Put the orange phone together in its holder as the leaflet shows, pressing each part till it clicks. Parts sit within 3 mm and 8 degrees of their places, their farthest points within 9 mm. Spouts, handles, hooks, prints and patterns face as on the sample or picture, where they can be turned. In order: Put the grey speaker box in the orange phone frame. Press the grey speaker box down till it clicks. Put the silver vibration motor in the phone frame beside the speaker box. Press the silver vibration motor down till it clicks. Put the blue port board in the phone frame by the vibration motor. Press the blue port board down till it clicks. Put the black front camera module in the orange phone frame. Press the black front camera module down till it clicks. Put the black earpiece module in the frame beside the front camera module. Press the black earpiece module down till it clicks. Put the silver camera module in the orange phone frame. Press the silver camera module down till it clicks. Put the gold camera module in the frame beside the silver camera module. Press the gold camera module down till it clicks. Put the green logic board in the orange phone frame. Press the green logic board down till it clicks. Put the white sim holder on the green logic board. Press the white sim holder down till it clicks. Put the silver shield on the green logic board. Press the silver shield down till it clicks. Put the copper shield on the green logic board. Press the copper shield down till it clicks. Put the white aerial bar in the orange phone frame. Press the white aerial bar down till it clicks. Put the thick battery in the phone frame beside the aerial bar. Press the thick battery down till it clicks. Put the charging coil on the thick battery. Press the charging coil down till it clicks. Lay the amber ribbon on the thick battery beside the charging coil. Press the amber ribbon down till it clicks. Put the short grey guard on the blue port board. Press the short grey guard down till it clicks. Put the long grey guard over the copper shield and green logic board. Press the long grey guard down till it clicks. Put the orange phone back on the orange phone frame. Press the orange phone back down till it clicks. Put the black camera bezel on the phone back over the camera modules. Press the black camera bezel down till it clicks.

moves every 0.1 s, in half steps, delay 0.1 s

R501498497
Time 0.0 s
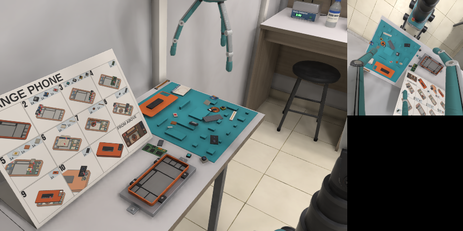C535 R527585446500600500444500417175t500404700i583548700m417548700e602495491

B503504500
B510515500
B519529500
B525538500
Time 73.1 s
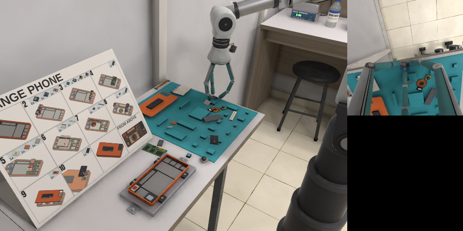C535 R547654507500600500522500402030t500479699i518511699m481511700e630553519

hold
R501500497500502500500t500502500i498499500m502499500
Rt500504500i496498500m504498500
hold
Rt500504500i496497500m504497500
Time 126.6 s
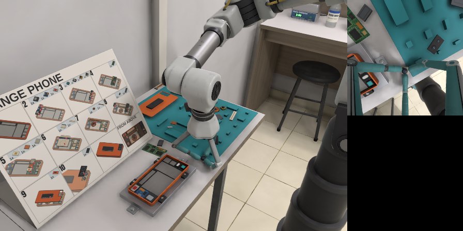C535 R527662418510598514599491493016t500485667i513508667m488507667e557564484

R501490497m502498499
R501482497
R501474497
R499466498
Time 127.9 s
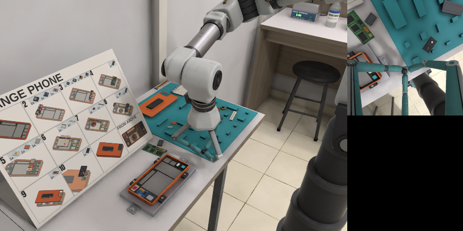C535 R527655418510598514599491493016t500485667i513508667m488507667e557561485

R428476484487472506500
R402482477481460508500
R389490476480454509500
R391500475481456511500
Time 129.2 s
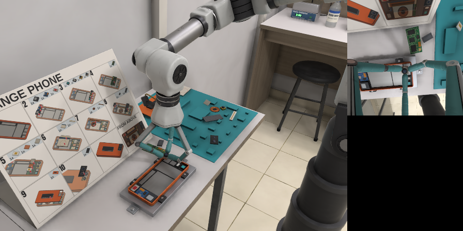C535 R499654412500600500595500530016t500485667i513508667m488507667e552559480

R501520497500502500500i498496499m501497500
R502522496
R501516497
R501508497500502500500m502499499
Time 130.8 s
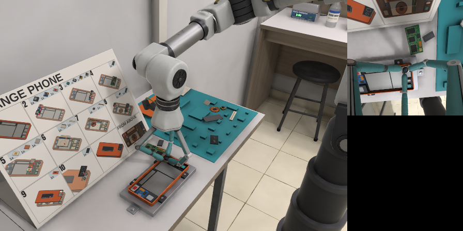C535 R499657412500600500596500529019t500483667i515508667m486506668e552560479

R501488497m499502500
R501490497i500500501
Rt500500501
hold
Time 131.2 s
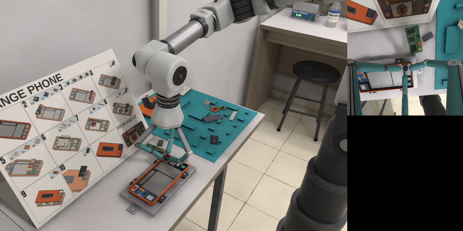C535 R499655411500600500596500529022t500483667i515508667m485508668e552560480

hold
hold
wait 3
R497498495502482499500t500505500i495498500m505498500
R494498492502464499500
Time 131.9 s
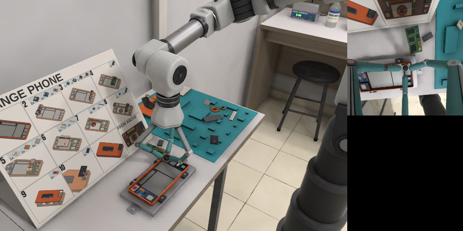C535 R499655411500600500596500529022t500483668i515508668m485509668e552559480

R492498488500450500500t500505500i495497500m504497500
R493498486500444500500t500505500i495497500m504497500
R493498486500444500500t500505500i496497500m504497500
R493498486500444500500t500505500i495497500m505498500
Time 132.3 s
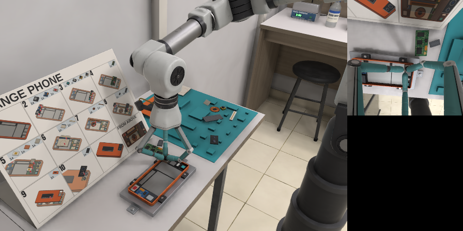C535 R498655410500600500585500553007t500490668i508505668m491505668e550558478

R491498487500444500500t500505500i495497500m505498500
R491502487500446500500t500505500m504497500
R495512489500460500500t500503498i497498498m502498498
R497522492t500504497i495497497m504497497
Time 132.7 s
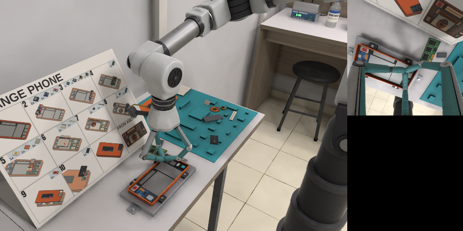C535 R497655408500600500564500577000t500495669i505503669m494503669e549557476

R499522496
R502514499
R503506501
R507504503
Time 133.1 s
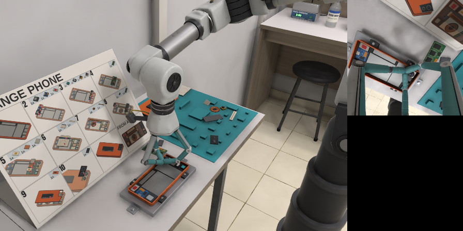C535 R496657408500600500559500580000t500495668i504503668m495503667e548558475

R509504506
R510504508
R509504506i496499498
R507502503t500503498
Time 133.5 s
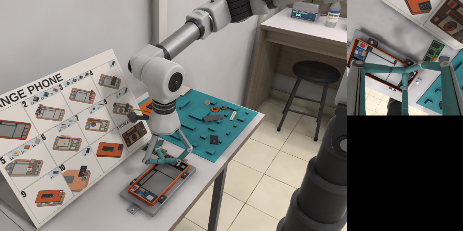C535 R497657409500600500559500581000t500495668i505502667m495503667e549558476

R503494501
R503486501i496499499
R511482512
R517486525i496499498
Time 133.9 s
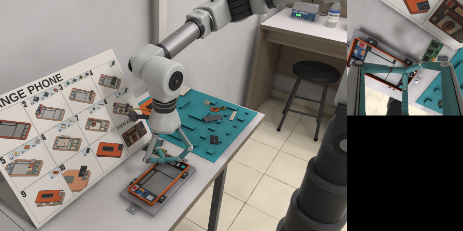C535 R498657409501600500559500581000t500495668i505503668m495503667e549558476

R515496526t500503498m504498498
R509506516
R505518504
R502528499
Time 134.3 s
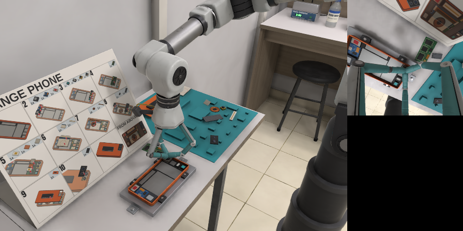C535 R500656413500600500559500580000t500495667i505503668m495503667e551557480

R502534499
R502542499t500504498i494496497m506496497
R503542501t500506498i492494497m508495497
Rm508494498
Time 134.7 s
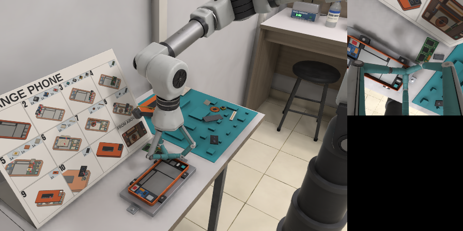C535 R499658413500600500559501580000t500497664i505505665m495504664e551558480

hold
Ri491493499
hold
hold
R506510501
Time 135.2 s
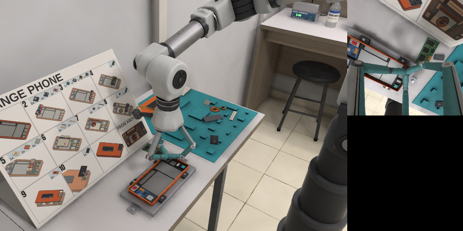C535 R499658413499600500559501580000t500497663i505505664m495504664e551558479

R506482501
R504446499
R503416498t500507498
R502420496
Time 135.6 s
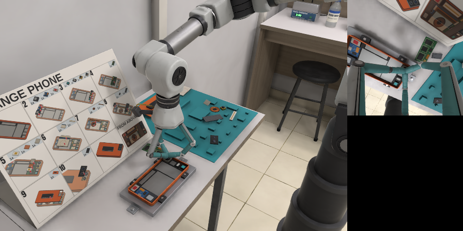C535 R500654413501600500559500580000t500495667i504503668m495503667e551557480

R503452498
hold
hold
hold
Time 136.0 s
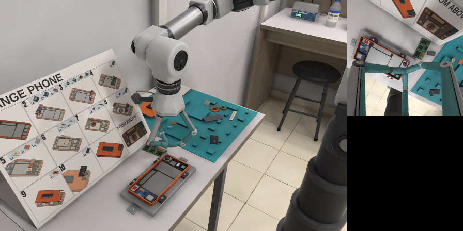C535 R500646413500600500559500580000t500496667i504503668m495503667e551552482

hold
Rt500503499i496497498m504498498
R501498497
Rt500502499i496498498m503498499
Rt500503498m503498498
hold
Rt500503498i496498498
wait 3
Rt500502498
Ri497498498
hold
hold
R514496517501504502500t500501499i498499498m502499499
R530494537501510502500t500495499i503502499m497502499
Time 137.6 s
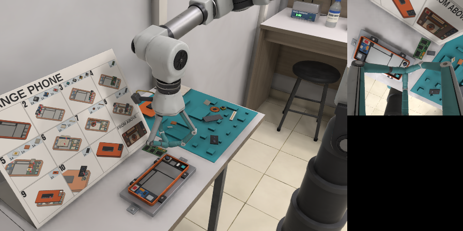C535 R500646413500600500559500580000t500495667i505503668m495503668e551552482

R550494570500522500500t500489500i509506500m492505500
R568496592500534500500t500488500i510507500m490506500
R577498609500542500500
R583500615500546500500i503501500
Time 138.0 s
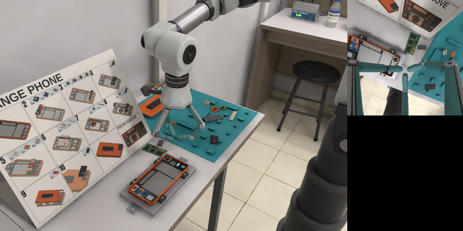C535 R506645422500600500567500574017t500484667i512508668m488507667e558551491

R585500617500546500500
R583502615500548500500t500501500
R583504615502548499500t500501501
R583504615501548497500
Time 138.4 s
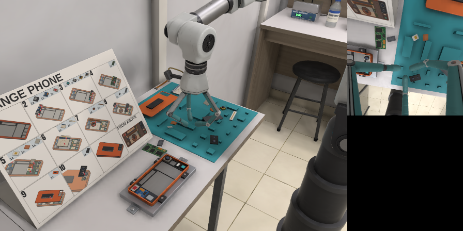C535 R520646441499600500584501554024t500481667i515509668m484509667e576549506

R583504615501548497500e630484559
R583504615500548500500e634480551
R583506615500548500500e636480543
R582506613500546500500e635480534
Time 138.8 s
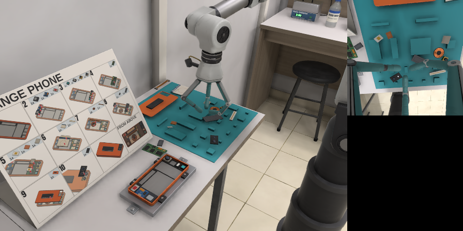C535 R533647461500600500595501530023t500482668i515509668m484509667e597547516

R580508610502544499500
R573508600502538499500
R560508580502528499500
R543506560500520500500
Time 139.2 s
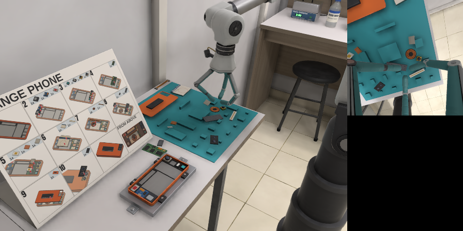C535 R544648477499600500600501508023t500482668i515509668m484509667e618544521

R525504534
R513500515
hold
hold
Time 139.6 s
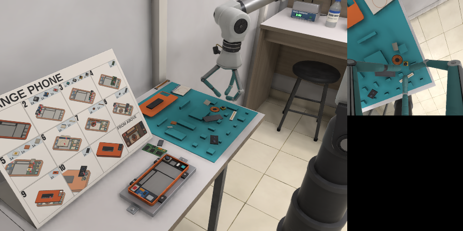C535 R551649487499600500600501497023t500482668i515509668m484509667e626543522

hold
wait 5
R501536497
R501570497
R501576497
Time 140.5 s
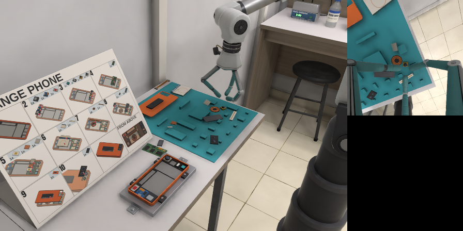C535 R552652487499600500600501496023t500482668i515509668m484509667e626544522

R501556497
R501530497
R501516497502500499500
hold
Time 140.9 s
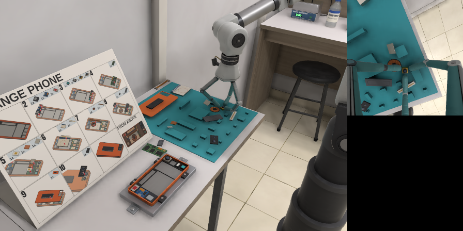C535 R552661487500600500600500496023t500482668i515509668m484509667e624548521

hold
R501500497500500500500
hold
hold
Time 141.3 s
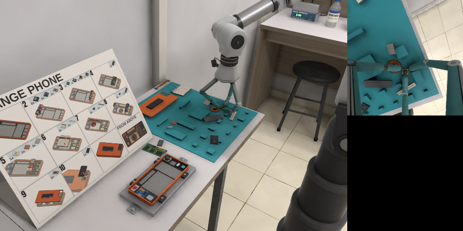C535 R552662487500600500600500496023t500482668i515509668m484509667e623549521

hold
Rt500505500i495497500m504497500
hold
Rt500504500m504497500
Rt500502498i498498498m502499499
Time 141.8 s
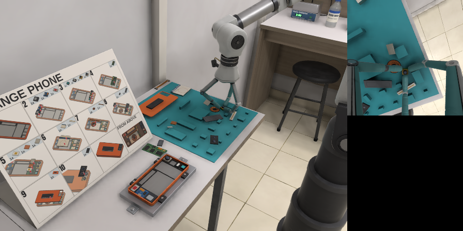C535 R552662487500600500600500496018t500485668i513508668m486508667e623549521

Rt500504497i496497496m504498497
R501498497t500503497
Rt500503499i495497498m504498498
hold
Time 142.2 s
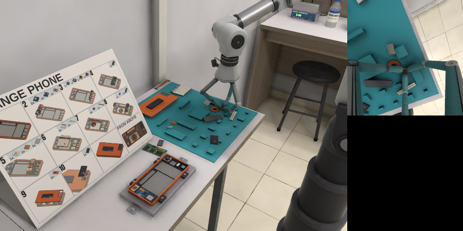C535 R552662487500600500600500496013t500488666i512507667m488507666e623549521

hold
R501494497
R501490497
R501480497
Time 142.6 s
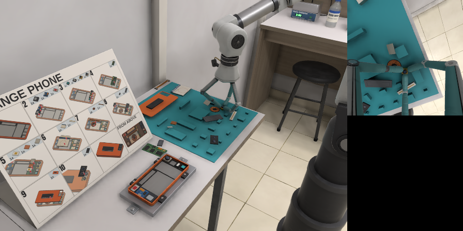C535 R552662487500600500600500496013t500488666i511507667m488507667e623549521

R501472497i497497498m503498499e507484503
R501466497e508478504
R501464497e509482503
R501472497e508490502
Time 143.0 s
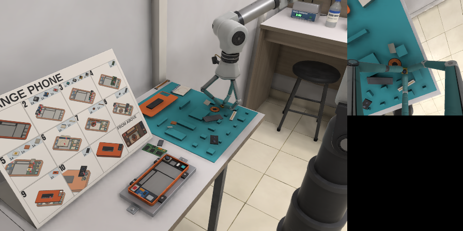C535 R552658487500600500600500496013t500487667i511507667m489507667e624547521

Re508494502
hold
hold
Rt500504498
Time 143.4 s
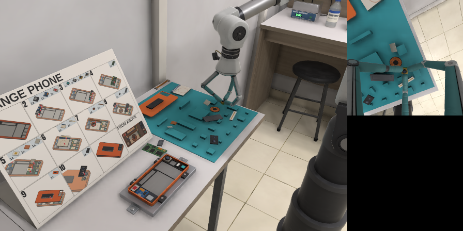C535 R552655487500600500600500496013t500487667i511507667m489507667e625545521

hold
R494494487i496497497m503497498
R483490468500498500500
R465486442500492500500
R446484411500488500500
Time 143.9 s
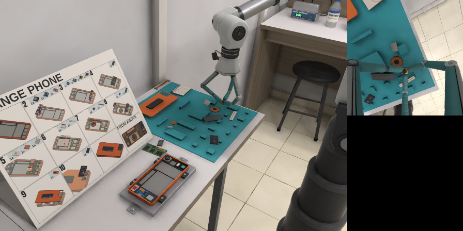C535 R551655487500600500600500496013t500487667i511507667m488507667e623545521

R433486388500482500500
R425488377500480500500e381522475
R425492372500480500500e373520466
R423492373500480500500
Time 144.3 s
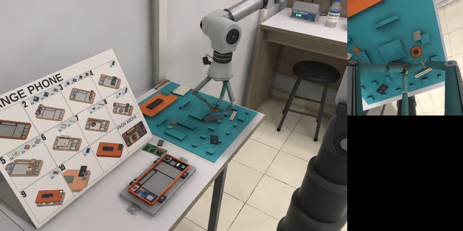C535 R541653470500600500600500505013t500487667i511507667m488506667e608549519

R424494371501480502500
R424496371501478502500
R425498372500478500500
R425498372500478500500
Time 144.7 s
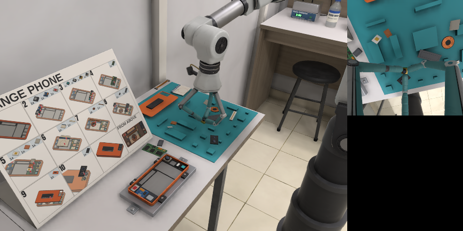C535 R528652450500600500599500517013t500487667i511507667m488506667e586552511

R425500372498478501500
R424500371499478503500
R426502374499480503500
R429504382501482502500
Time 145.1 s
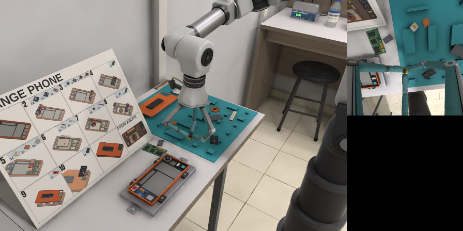C535 R517652432500600500596500527013t500487667i511507667m488506667e568557498

R440506398500486500500
R455506420500490500500
R470504445
Ri497497498
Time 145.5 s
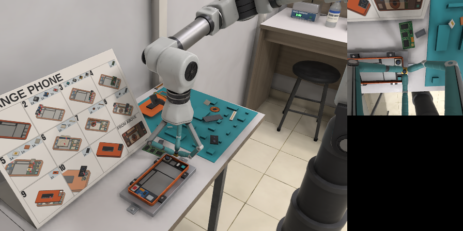C535 R505653412501600500593499537013t500487667i511507667m488506667e555560483

hold
hold
hold
R499512498
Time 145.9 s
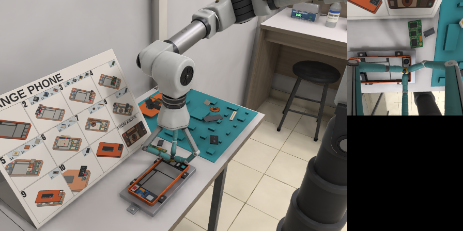C535 R503654409500600500593500538013t500487667i511507667m488506667e552560480

R499522498
R500524500
R502516499
R502508499
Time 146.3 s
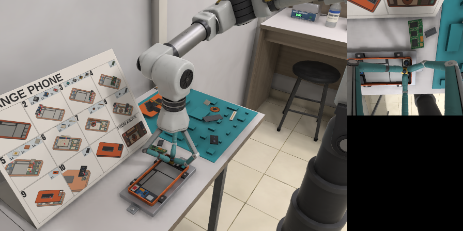C535 R503656409500600500593500538013t500487667i511507667m488506667e553561480

hold
hold
R501500497i498498499m502498499
Rt500501500i499499500m501499500
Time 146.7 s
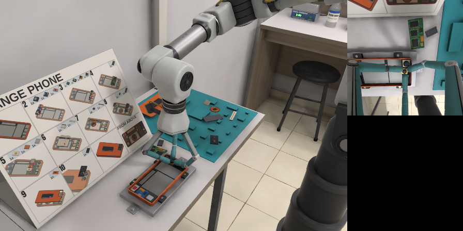C535 R503657409500600500593500538013t500487667i511507667m488506667e553562479

Rt500499500i501500500m499500500
Rt500498500i501501500m499501500
Ri502501500m498501500
Rt500498500m499501500
